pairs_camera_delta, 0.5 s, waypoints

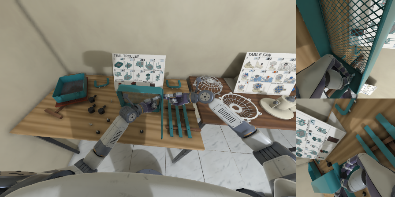R 111 -16 624, -100 -6 5, 4 18 98, 14, tips 14 31 124, 24 60 125, 6 61 125, -10 43 56, -22 42 51. L 65 -5 625, 88 -48 6, -4 -20 -98, 0, tips 16 -39 125, 17 -53 125, 6 -44 67, -10 -42 59, -22 -41 54. Base. Head 5 49. Camera 620, 0 -65 -76

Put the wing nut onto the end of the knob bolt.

R: position x=-1 y=+0 z=+1 rotation rx=-55.5 ry=-3.1 rz=+2.9 grip=-14 thumb thumb_x=+3 thumb_y=+10 thumb_z=-3 index index_x=-1 index_y=-5 index_z=-1 middle middle_x=+0 middle_y=-4 middle_z=-2 ring ring_x=+0 ring_y=+0 ring_z=+0 little little_x=+0 little_y=+0 little_z=+0 | L: position x=+1 y=+0 z=+1 rotation rx=-0.1 ry=+0.0 rz=+0.1 grip=+1 thumb thumb_x=+0 thumb_y=-9 thumb_z=-3 index index_x=+1 index_y=+7 index_z=-3 middle middle_x=+0 middle_y=-1 middle_z=-4 ring ring_x=+0 ring_y=-2 ring_z=-3 little little_x=+0 little_y=-1 little_z=-3 | base forward=+0 left=+0 turn_left=+0.0 | head pan=+0.1 tilt=+0.0
